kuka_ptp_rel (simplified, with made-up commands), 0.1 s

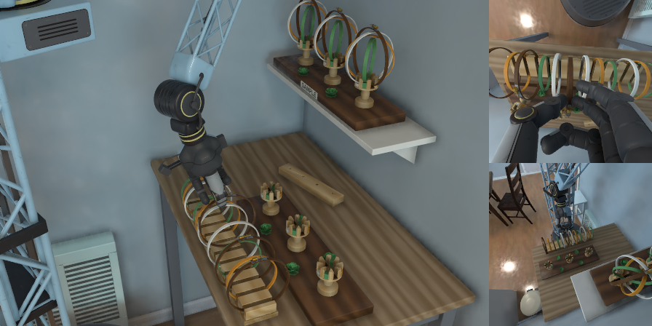R joints 22 76 -26 134 -33 -52 -67, 333 -305 218, 26 -11 -96, 37 93 -1, 5, tips 0 -17 176, 30 18 178, 0 11 177, -30 -25 119. Torso joints 945. Base. Camera -367 -1114 949, 60 61 -51, 71 -70 0

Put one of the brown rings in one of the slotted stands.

PTP_REL {A1 -0.25, A2 -0.90, A3 -0.42, A4 -0.87, A5 -1.87, A6 0.58, A7 -0.29}
GRIP(0.0)
